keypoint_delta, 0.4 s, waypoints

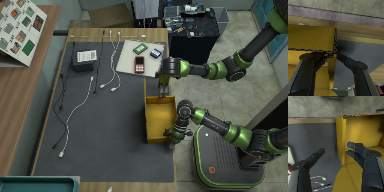R 81 1002 620, -11 97 -22, 7 -21 -98, 56, tips 0 -37 146, 12 36 147, -12 36 147. L 105 1064 358, -30 95 -2, 2 -2 -100, 3, tips 0 5 142, 12 -17 145, -12 -16 146. Base. Camera 1890, -1 86 51, 100 1 0

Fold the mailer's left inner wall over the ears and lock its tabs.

R437502505502501507494499497t500500500i500500500m500500500 L430500492498500513502500503t500486492i500514495m500519492 B500500500
